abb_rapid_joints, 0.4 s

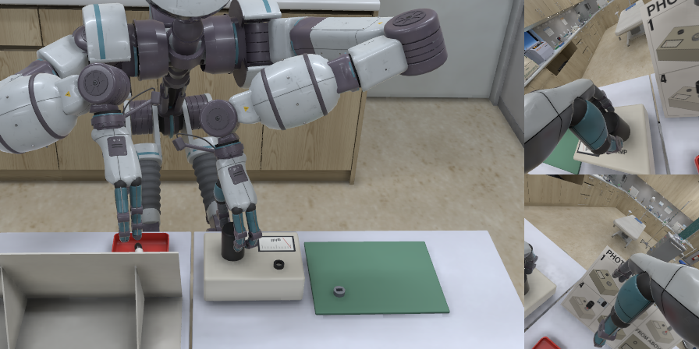R joints 109 58 -50 136 65 -102 66, 610 -198 986, 0 0 -100, 100 0 0, 119, tips 21 -14 152, 30 130 154, 6 130 155. L joints 151 31 -113 136 66 -85 123, 583 25 869, -1 -2 -100, -96 -27 1, 58, tips 22 -19 153, 29 -97 155, 6 -97 155. Torso joints 276. Camera 1825 -279 1935, -78 23 -58, 25 97 5
T_ROB_R: MoveAbsJ [108.9,57.7,-49.8,135.8,65.1,-102.0,65.6], vmax, fine, tool0;
T_ROB_R: g_MoveTo 119.0;
T_ROB_R: Set_thumb [21.3,-13.6,151.9];
T_ROB_R: Set_index [30.0,129.6,153.6];
T_ROB_R: Set_middle [5.7,130.3,154.5];
T_ROB_L: MoveAbsJ [151.4,31.3,-113.5,135.6,65.5,-85.1,122.5], vmax, fine, tool0;
T_ROB_L: g_MoveTo 57.6;
T_ROB_L: Set_thumb [21.5,-18.9,153.4];
T_ROB_L: Set_index [29.4,-96.7,155.0];
T_ROB_L: Set_middle [5.9,-97.2,154.7];
Set_torso [276.0];

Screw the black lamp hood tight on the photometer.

T_ROB_R: MoveAbsJ [108.8,57.6,-49.9,135.9,65.1,-102.0,65.7], vmax, fine, tool0;
T_ROB_L: MoveAbsJ [149.6,23.2,-111.4,128.8,80.0,-99.4,147.8], vmax, fine, tool0;
T_ROB_L: g_MoveTo 58.0;
T_ROB_L: Set_thumb [21.4,-19.1,153.4];
T_ROB_L: Set_middle [5.9,-97.3,154.7];
